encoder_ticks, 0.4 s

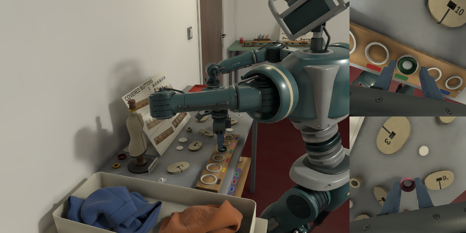R joints 93 5 -105 66 -81 77 -113, 526 8 83, 0 0 -100, -13 -99 0, 28. L joints 87 55 -106 136 -103 78 -55, 292 179 52, -3 -2 -100, 68 -73 -1, 47. Torso joints 405. Base. Camera -494 916 661, 76 -50 -40, -58 -81 -8
3110,2103,848,2800,1131,2929,768,28,3043,2673,837,3598,879,2931,1427,47,405,0,0,2048

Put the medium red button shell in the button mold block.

3120,2102,848,2880,1123,2920,848,0,3063,2943,894,3543,1056,2903,1345,52,405,0,0,2048
